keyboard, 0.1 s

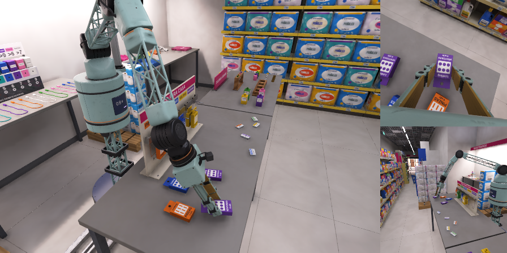R 84 653 557, 45 89 -2, -5 0 -100, 54. Base. Camera 1574, -1 50 87, 100 1 0

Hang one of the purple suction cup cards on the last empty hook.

> d2 r6 w26 i1 j3 x2
